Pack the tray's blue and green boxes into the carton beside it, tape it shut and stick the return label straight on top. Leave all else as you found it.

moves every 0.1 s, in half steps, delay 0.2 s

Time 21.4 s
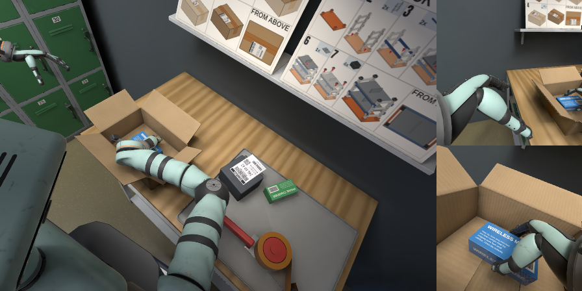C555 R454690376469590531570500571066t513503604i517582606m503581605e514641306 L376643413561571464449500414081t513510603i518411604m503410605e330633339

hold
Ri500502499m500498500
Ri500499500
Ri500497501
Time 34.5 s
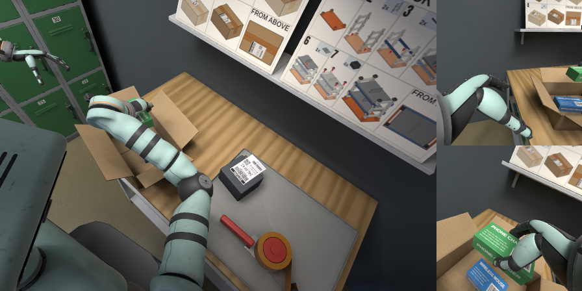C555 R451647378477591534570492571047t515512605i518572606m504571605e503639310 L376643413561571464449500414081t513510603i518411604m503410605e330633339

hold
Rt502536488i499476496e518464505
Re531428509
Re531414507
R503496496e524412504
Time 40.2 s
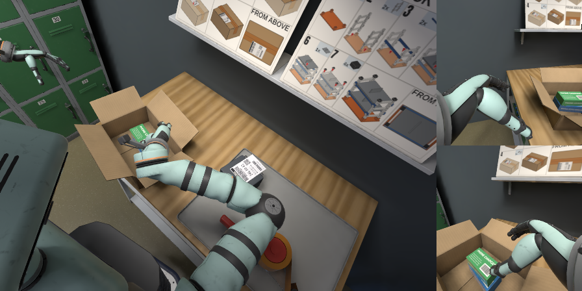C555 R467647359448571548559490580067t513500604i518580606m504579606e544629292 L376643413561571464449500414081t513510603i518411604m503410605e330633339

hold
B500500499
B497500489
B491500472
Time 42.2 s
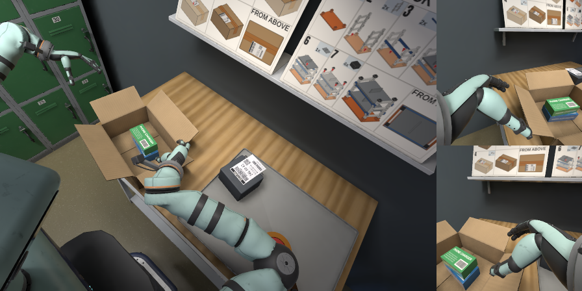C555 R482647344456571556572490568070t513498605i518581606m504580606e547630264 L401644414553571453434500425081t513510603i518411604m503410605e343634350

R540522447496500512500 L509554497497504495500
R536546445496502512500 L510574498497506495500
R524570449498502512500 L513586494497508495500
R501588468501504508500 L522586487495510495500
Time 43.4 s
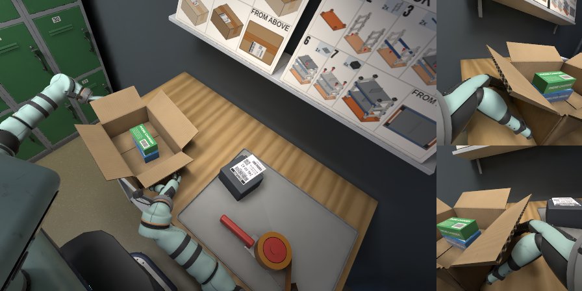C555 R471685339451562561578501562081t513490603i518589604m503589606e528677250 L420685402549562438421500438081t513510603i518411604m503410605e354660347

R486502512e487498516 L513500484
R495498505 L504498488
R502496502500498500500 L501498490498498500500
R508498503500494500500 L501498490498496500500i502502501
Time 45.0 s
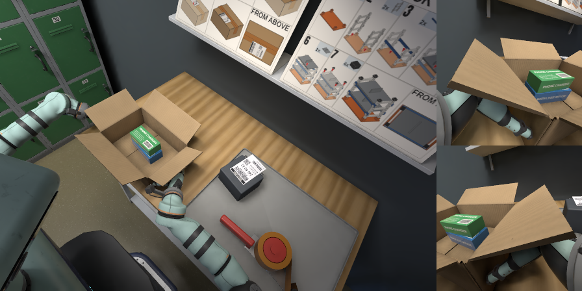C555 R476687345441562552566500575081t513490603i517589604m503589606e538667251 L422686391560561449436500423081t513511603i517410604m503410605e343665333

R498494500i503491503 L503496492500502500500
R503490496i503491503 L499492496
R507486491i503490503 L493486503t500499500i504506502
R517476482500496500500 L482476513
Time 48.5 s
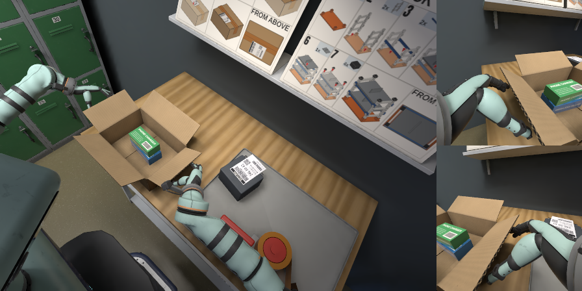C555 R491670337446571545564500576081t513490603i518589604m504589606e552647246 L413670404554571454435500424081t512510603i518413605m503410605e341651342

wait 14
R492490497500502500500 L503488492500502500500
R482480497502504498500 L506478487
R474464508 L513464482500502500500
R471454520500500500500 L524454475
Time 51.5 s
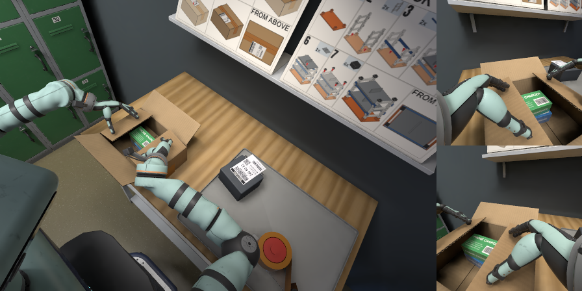C555 R464668359447571547566499575081t513490603i518587605m504591605e530647275 L438668381554571454435501424081t512510603i518412605m504409605e340651341

R498514500
Rm499498501 L501502496
Lm499502501
Rm498498501
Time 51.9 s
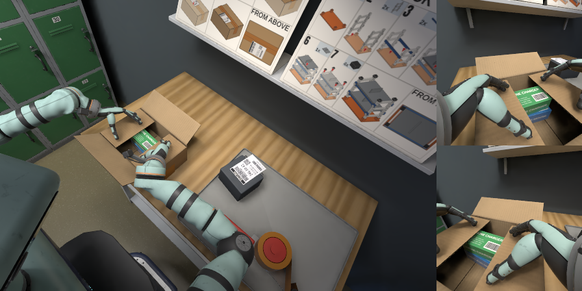C555 R463672360447571547566499575081t513490603i518589604m505591605e529649275 L439671380554571454434501425081t512510603i518411604m504410605e341653341

hold
Lm499503500
Rm498497500
Lm499501500
Lt500502500i500497499m499499500
Rm498497501 Lt500508497i500490495m499494497
Lt500515491i500487492m499488493
Lt500517488i500484488m499485490
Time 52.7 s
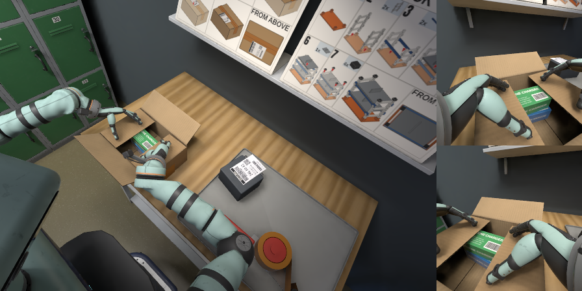C555 R463672360447571547566499576081t513490603i518589604m504590605e529649275 L439672380554571454434500425081t512512603i518409604m504410605e341653341

Lt499513489m499485489
Lt498507493i500491492
Lt499503497i500495495m499492494
Lt501502499m498495496
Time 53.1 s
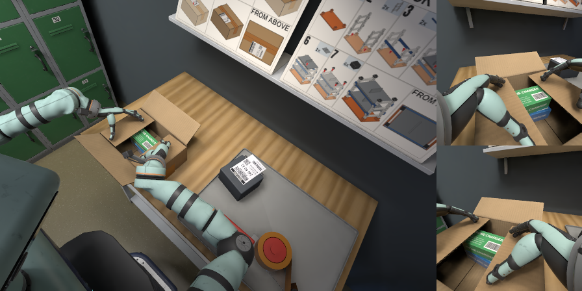C555 R463672360447571547565499576081t513490603i518589604m503590605e529649275 L439672380553571454434500425081t512528592i518395595m505396596e341653341

Lt502501499m498496497
hold
L500494498
L502490500502504500500m498500500
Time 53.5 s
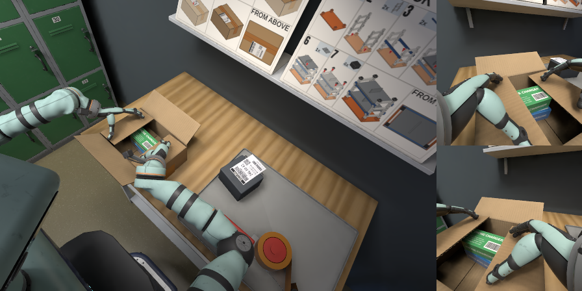C555 R463672360447571547565499576081t513490603i518589604m503590605e529649275 L439672380553571454434500425081t512531590i518390590m504388589e341653341

Rm499497500 L501480504504510501500m498501501
L501468510508516503500m498502501
L500456514512522504500m499502502
L500446516516528504500
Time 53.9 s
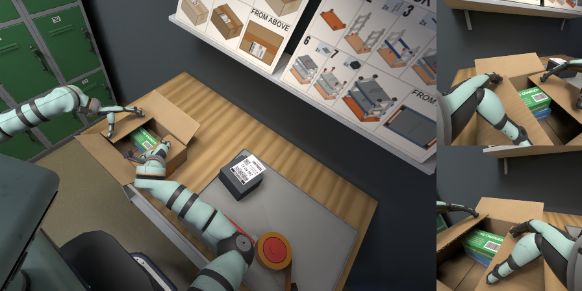C555 R463672360447571547566499576081t513490603i518589604m503589605e529649275 L439669382551572453431502428081t513531589i518390590m503387589e343651343

L504444517518532505500m501502502
L510456516518532505500m501501501
L517472511518530503500
Rm499499501 L524488504518530503500m501500500
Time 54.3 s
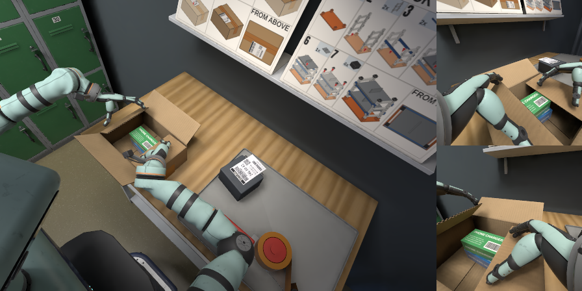C555 R463672360447571547566499576081t513490603i518589604m503589605e529649275 L439659386538579452416507445081t513531589i518390590m502389591e349645351

L530498500518532505500
L532502501518532505500
L532502501518530505500
L533504499518530503500
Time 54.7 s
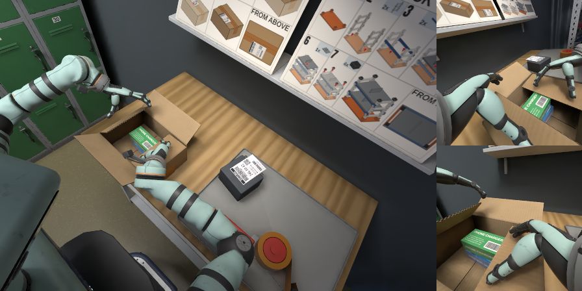C555 R463672360447571547566499576081t513490603i518589604m503589606e529649275 L444657387524586455406510468081t513531589i518390590m503389591e359644358

Rm499500500 L533504499520530503500
L532502501519530505500
L531504498518532505500
L531506496518532503500
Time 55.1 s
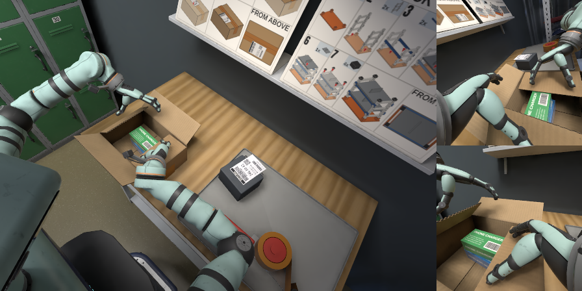C555 R463672360447571547566499575081t513490603i518589604m503589606e529649275 L450659388513592462401510490081t513531589i518390590m504389591e367645362

L527508492518530503500
Rm499500499 L521516481518530505500
Rm499501499 L514526472518530505500
L513532468518528503500
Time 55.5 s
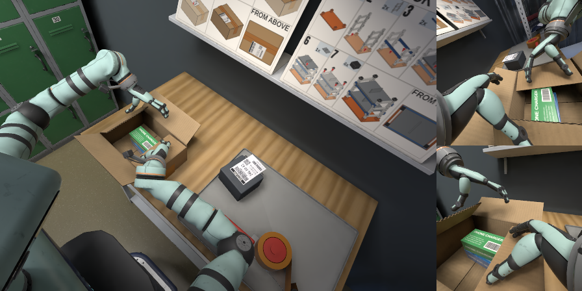C555 R463672360447571547566499575081t513490603i518589604m503589606e529649275 L457662388501597474402506518081t513531589i518390590m504389591e379645366

R499494494 L511536469514524502500
R496488487 L510542475508516501500e516532490
R491480478500498502500 L509544483504506501500e514534488
R483466463500496502500m499499501 L506534489502502500500e509526491
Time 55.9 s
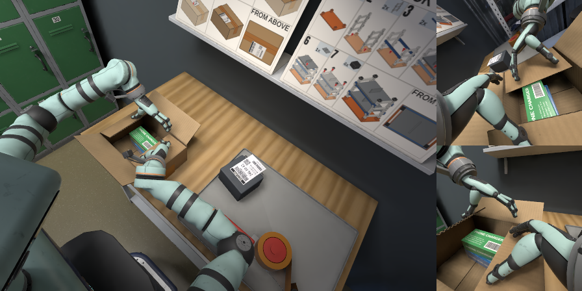C555 R463671359447571547565499576081t513490603i518589604m503590605e529649275 L459670382495599486407501538081t513531589i518390590m504389591e382650364

R473454448502494502500 L503522492
R469442435502492502500m501499500 L501512496
R462438430501490504500m501500500e508478503
R452444428501488504500e498476512 Lt500499501
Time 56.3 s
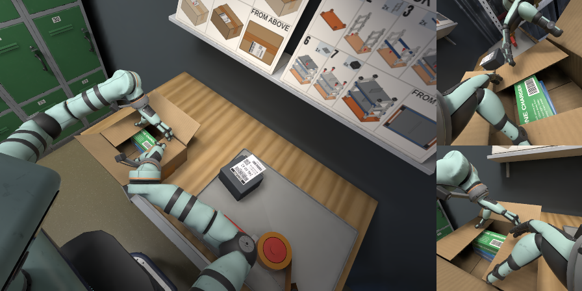C555 R458663350444570545563500578081t513490603i517589604m502590605e531647275 L460677381494599487408500539081t513532588i518390590m503389590e382654363

R439454432502484502500
R424474442501482504500 Lm500501501
R412490451501482504500
R408500454501480504500e449508529
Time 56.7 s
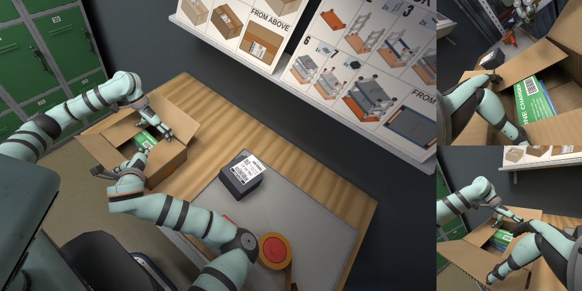C555 R449654337439568541556500583081t513490603i517589604m503590605e530644277 L460677381495599487408500539081t513531588i518390590m503389590e382654363

R411506457501480504500e450508525
R419518462501482504500e451518517
R436534468502486502500e463526507 Lm500502501
R464554481502492502500e485532494
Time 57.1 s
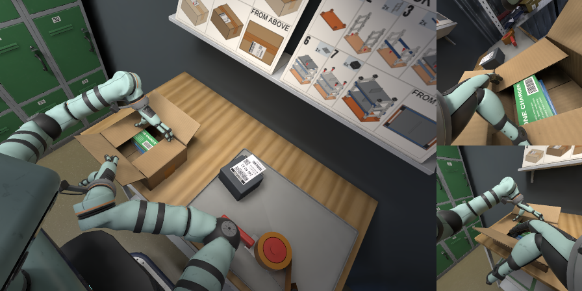C555 R427654326431565532543501590081t513490603i517589604m503590605e516647284 L460677381495599487408500539081t513531589i518390590m503389590e382654363

R489566492e499544478
R500568498e501562466 Lm501502502
R501560496e501554468
R501542496e502538476 Lt500499501
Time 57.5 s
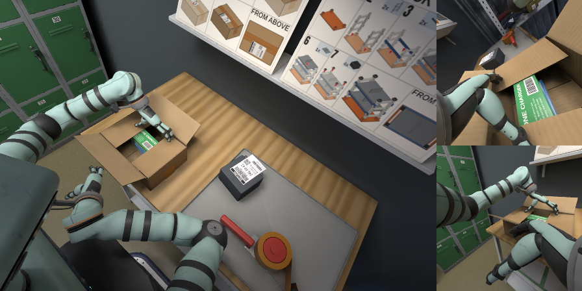C555 R420665323429564529538500592081t513490603i517589604m503590605e513654282 L460677381495599487408500539081t513531589i518390590m503389590e382654363

R502522498e500524484
R502510498e501512492
Re500502498 Lm500502501
hold
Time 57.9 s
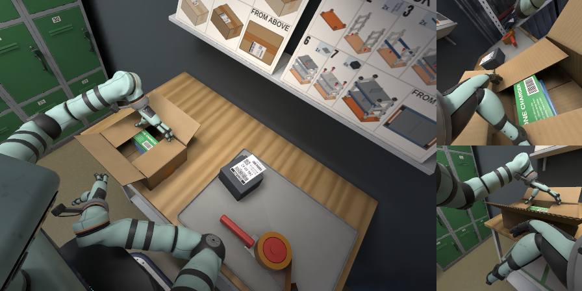C555 R420675323429564529538500592081t513490603i517589604m503590605e513663276 L460677381495599487408500539081t513531589i518390590m503389591e382654363

Lm500503501
Le499492504
L501498496e488466512
Le481446517
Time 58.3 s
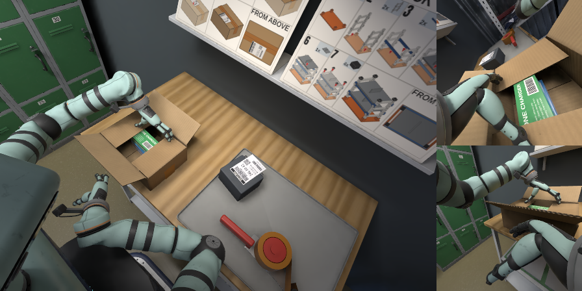C555 R420676323429564529538500592081t513490603i517589604m503590605e513663276 L461677381495599487408500539081t513531589i518390590m503389590e382653363

Lt500500502m501502502e481438517
Le485436516
L500500498e490438513
L500500498t503500500e495444509
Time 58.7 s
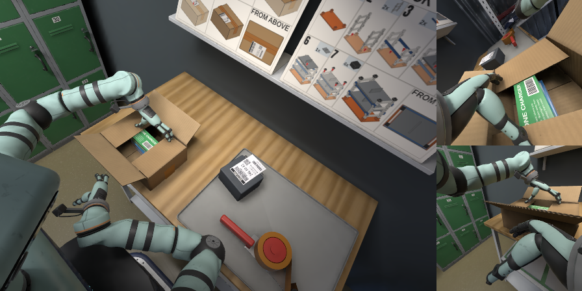C555 R420676323429564529538500592081t513490603i517589604m503590605e513663276 L461677381494599487408500539081t513531590i518390590m503390591e378640367

Lt500500499m501501501e499460506
Lt498499499
L498500498t499500499
Lt497499500
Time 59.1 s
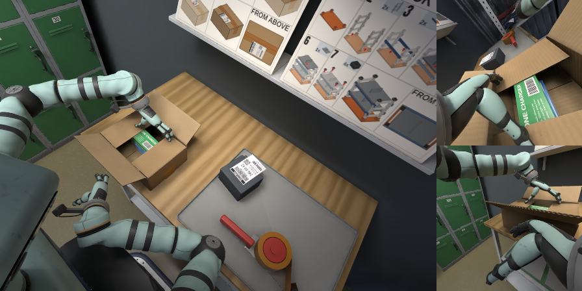C555 R420676323429564529538500592081t513490603i517589604m503590605e513663276 L461677381495599487408500539081t513531589i518390590m504390591e377631368

Lt498499500
R500494498 Lm500501501
R506486503
R511476510
R519462521500498500500
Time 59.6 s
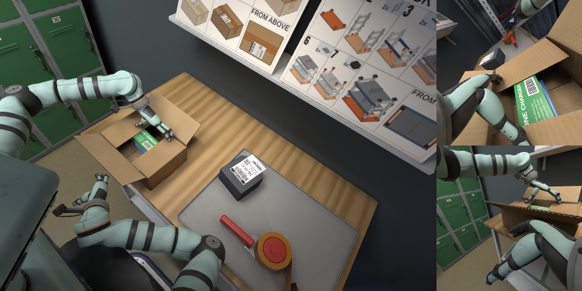C555 R420675323429564529538500592081t513490603i517589604m503590605e513663276 L461677381495599487408500539081t512531589i518390590m504390591e376631368

R530450531
R535446536e529454512 Lt500500501
R537448540e530452513
R540454544e531458507
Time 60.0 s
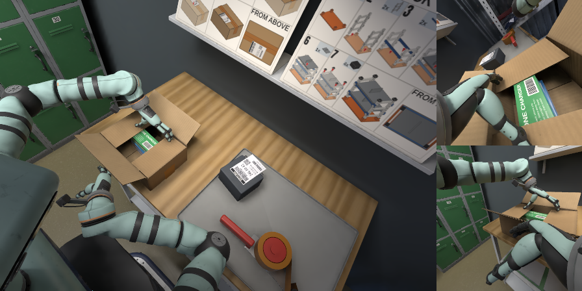C555 R424668328429564528537501593081t513490603i517589604m503590605e517658278 L461677381495599487408500539081t512531588i518390590m503389591e376631368

R546466547e530464500 Lm501501501
R549484552e531474493
R549502554e526486488 Lt502500500
R545520549m500503499e520500485 Lm502502502
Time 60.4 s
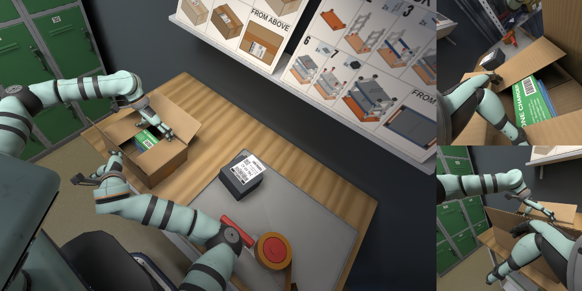C555 R434659339429564528537501593081t513490603i517589604m503588606e524648279 L461677381495599487408500539081t511531589i518390590m503389591e377631368

R542536543m500504499e515512484 Lt502500500
R532546531m500507498e508520485 Lt502500500
R521548519m498508498e502524486 Lt502500500
R514544512m498511498e499522490
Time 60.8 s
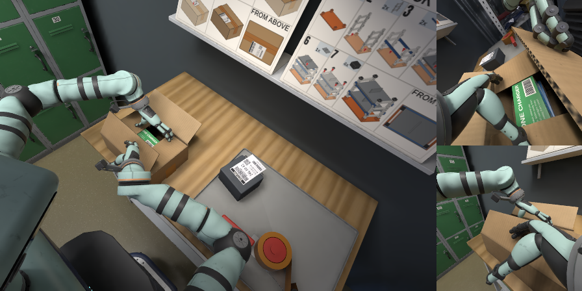C555 R441663348429564528537500593081t513490603i517589604m505584606e527648277 L460677381495599487408500539081t512531589i518390590m503389591e376631368

R511534508m496512498 Lt502500500m501502501
R506520503m497511499
R502512500m495508499
hold
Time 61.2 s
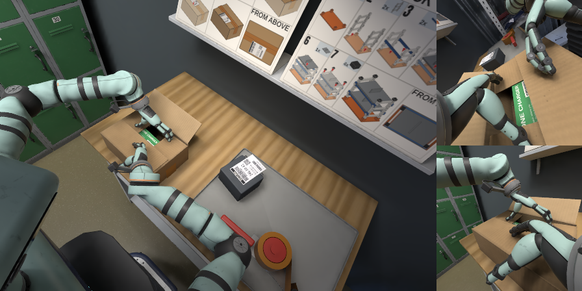C555 R445671352428564529537499593081t513490603i518589604m508589604e528652275 L461677381495599487408500539081t513531589i518390590m504389591e377631368

Rm493507500 Lm501502501
Rm492506500 L500498500t500497503i500504503m500505503
Rm491505500 L500490502498496502500t499491507i500509507m500510507
Rm490503500 L499478506497490504500t499488509i500512509m500513509
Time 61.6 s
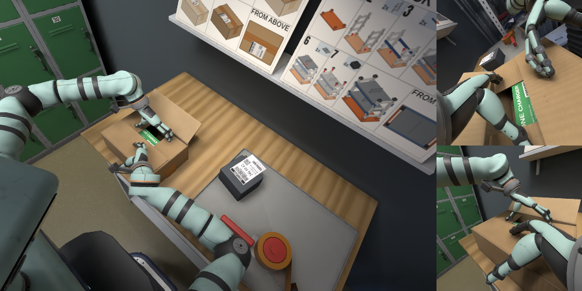C555 R445671352429564529537498593081t513490603i518590604m509592604e528652274 L461677381495599487408500539081t514531589i518390590m504389591e377631368

L500458512495482503500i500512509m499512509
Rm489502500 L502440516493476503500t500493506i500512508m499512508
Rm489501500 L503428521491470505500t500496503i500512507m500512506
Rm489500500 L503424523489466506500t500497502i500515505m500513504
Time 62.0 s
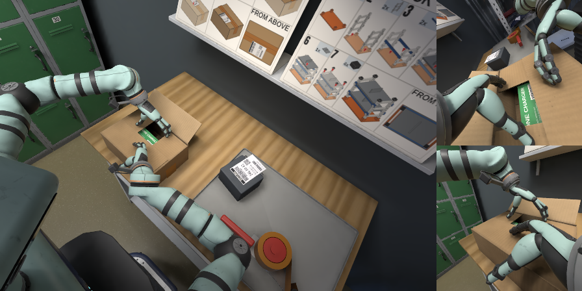C555 R445671352429564530537498593081t513490603i518590604m508593605e528652274 L460671382494599484405499530081t513521597i518402600m504401600e376629368

Rm488500500 L504436525489466504500t500495502i500514503m500512502
Rm488499500 L506454527491466505500t500493504i500505501m500506501
Rm487499500 L510474528491464507500t500492504i500498499m500505500
Rm487498500 L512486528489464506500t500490503i500495498m500505500
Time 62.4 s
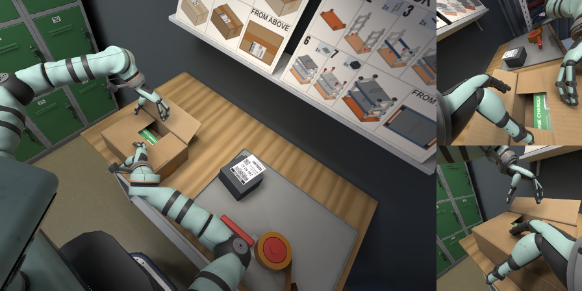C555 R445671352429564530537498593081t513490603i518590604m507592605e528652274 L461656388496597474400496503081t513514601i517422607m503417605e376620369

Rm487497500 L514490528491466505500t500488502
Rm487497500 L514492528491466505500t500494501i500496498
Rm486496501 L512492528491466505500t500496500
L512494528491466505500t500498499i501492498
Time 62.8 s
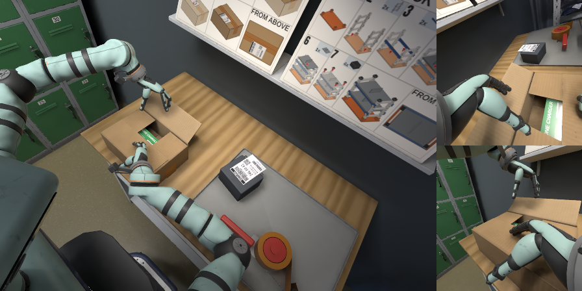C555 R444670352429563530537497593081t513490603i518590604m506592604e528652274 L464653395500594466403491477068t513502605i517421607m503421605e379618369

Rm486495501 L512492528491464505500t500494501i500497499m500503500
Rm486495501 L512492528491464507500t501479500i500508501m500508499
Rm485494501 L512492528491466507500t500499500i500501499m500499500
L512494528491466505500i500500499m500497500
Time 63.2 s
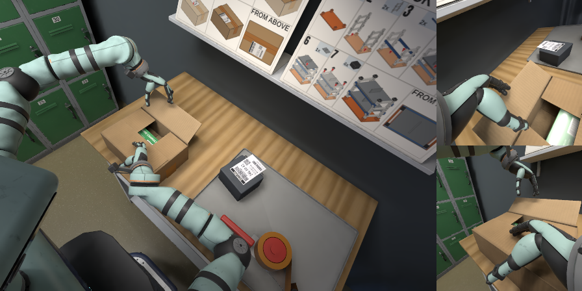C555 R444670352429563530536497593081t513490603i518590604m505592605e528652274 L467652401506591459413484453061t513496606i517420607m503425605e382616370

Rm485493500 L512492528491466505500i500497498
L512498526491466505500t500501500i500499500m500500499
Rm485493500 L509520520493472505500t500502500i500502500m500499500
Rm486492500 L504544511495480505500e508506501
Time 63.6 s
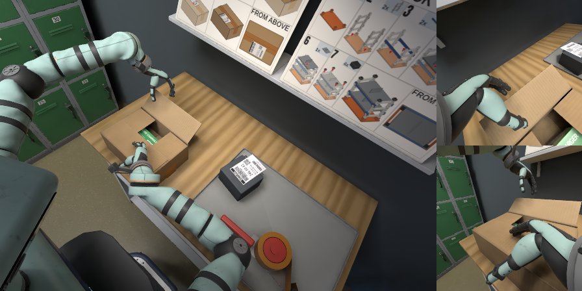C555 R444670352429563530536497593081t513490603i518590604m504592605e528652274 L469651407512588455427478436064t513498605i517420605m503422605e385615370

L500560502498488502500m500499500
L493556491
Rm486491500 L479514475
L469466463
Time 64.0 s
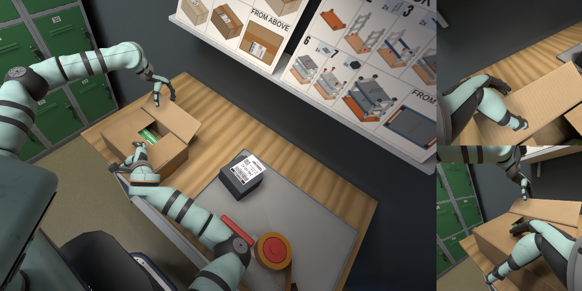C555 R444670352429563530536496593081t513490603i518590604m504591605e528652274 L469663408516587454436474428065t513499605i517422606m503422605e385618370

Rm485491501 L464448456
L463452452
L459466447
R505516497492504501500m486490501 L454480445
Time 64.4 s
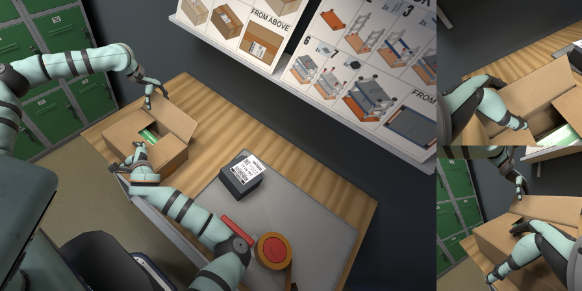C555 R444670352429563530536496593081t513490603i518590604m504591605e528652274 L461655400517587455436474427066t513499605i518420605m503422605e374612367

L452496444i500503500
Rm486490501 L454510445m500503501
Rm486489501 L459526449i500503500
L464540456m499504501
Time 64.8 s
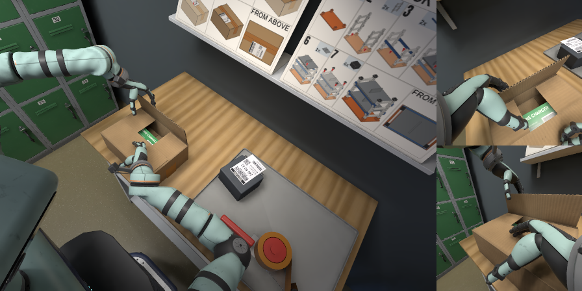C555 R444670352429563530536496593081t513490603i518590604m504591605e528652274 L452654389517588455436475427066t513499605i518421605m504419605e364608363

Rm486489500 L474548468i501500500m499505501
L483548477i500499500m499507500
Rm486488500 L490540484m499508500
L494528489
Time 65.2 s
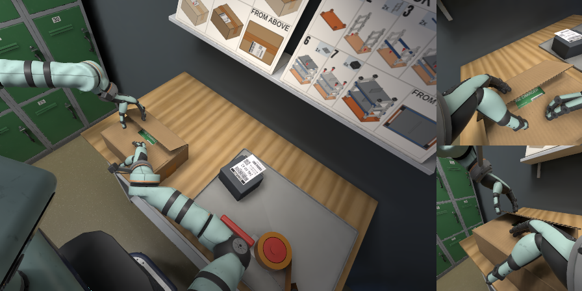C555 R444670352429563530536496593081t513490603i518590604m504591605e528652274 L445663381517588455436475427066t513499605i518423605m504418605e355606357

L497516495m499506501
L500506498
Lm498502501
L502500498500500502500
